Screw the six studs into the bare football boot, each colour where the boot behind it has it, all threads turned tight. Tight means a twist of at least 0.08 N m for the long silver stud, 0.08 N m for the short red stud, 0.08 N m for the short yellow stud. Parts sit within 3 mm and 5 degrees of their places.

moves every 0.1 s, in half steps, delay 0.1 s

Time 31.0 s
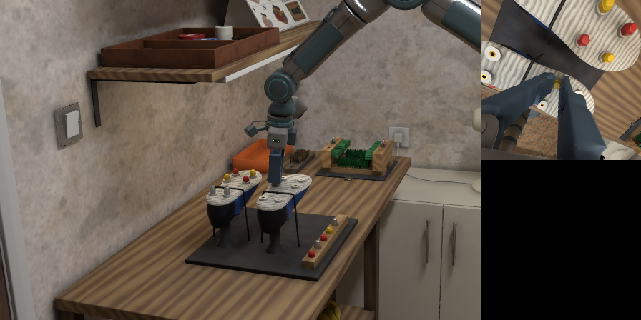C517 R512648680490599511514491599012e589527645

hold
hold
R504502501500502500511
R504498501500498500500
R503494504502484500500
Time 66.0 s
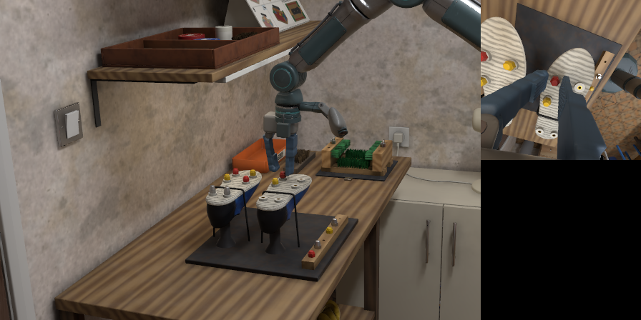C517 R521646690495600502597505475024e593526652

R498510504510414495500
R496512500506444499500
R499508498504472499500
hold
hold
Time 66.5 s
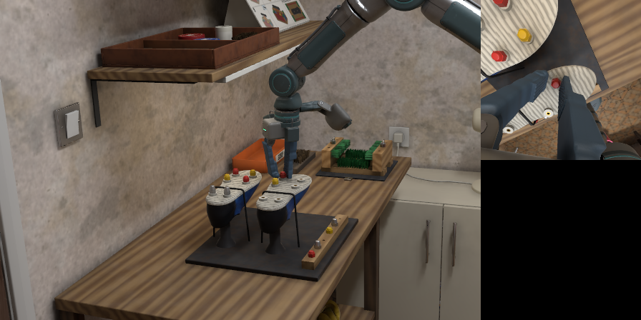C517 R520648691496600506594502534024e591528652

R501502498500508500486
R501502496499518502500
R502502494497540503500
R502502492493564502500
R502502490491590504500
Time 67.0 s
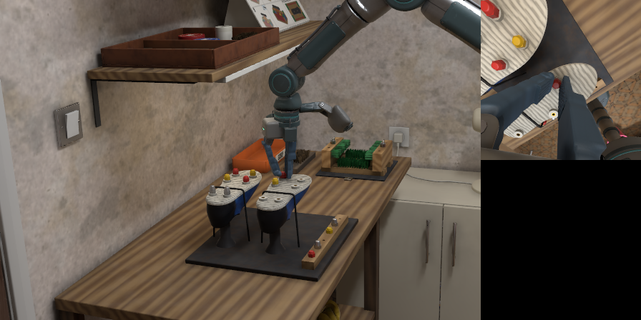C517 R520648691496600506598503519014e591528652

R503502490490610505500
R499502490488618505496
R497502490487620506500
R496502493488620507500
R495502494487618507500
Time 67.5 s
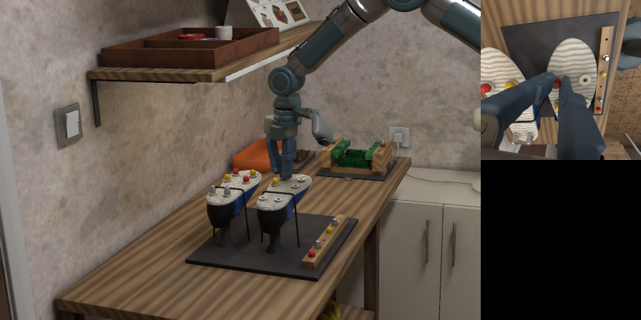C517 R519648689494600500562504422013e591528653

R493502496487620508500
R493502497488620508500
R494502499487620507500
R494502501487618506500
R495502504488618507500
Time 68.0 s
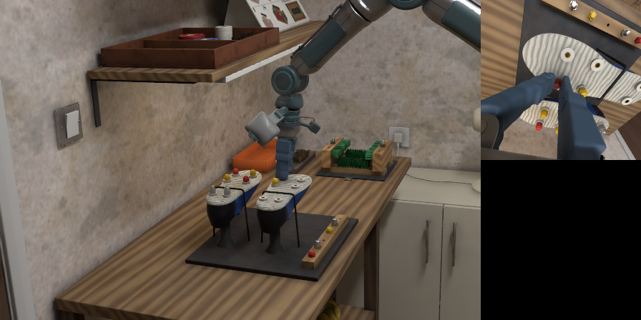C517 R517648688488599499457494410012e592527653

R496500505489620508500
R498500506488620508500
R501500507487620507500
R502502509488620506500
R504502508490620506500
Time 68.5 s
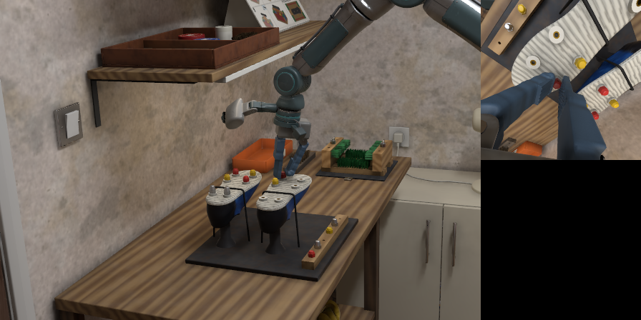C517 R516648690484599504401484499012e593526653

R506502509491620504500
R508502507489618505500
R511502507489618506500
R512504504489620504500
R513504502489620504500
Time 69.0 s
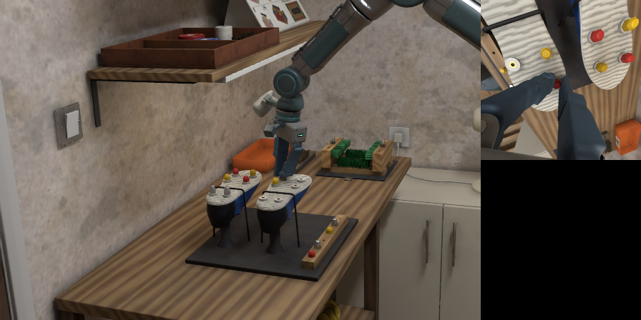C517 R517648692487599509456486589012e593526652

R512504501489610503500
R510504498492570502500
R508504499498526500500
hold
hold
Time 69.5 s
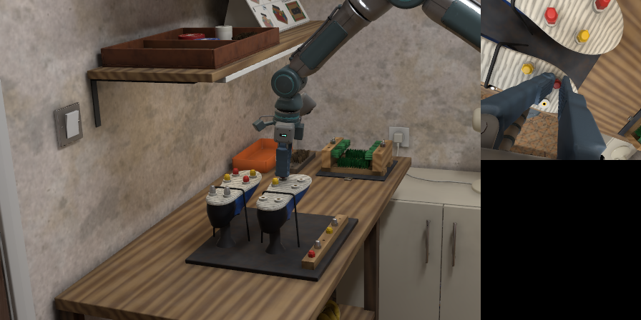C517 R518648692490599510518492598012e592527652

R506502501500502500511
R506498501500500500500
R505494503501486498500
R499488502503464497500
R494484499508430498500
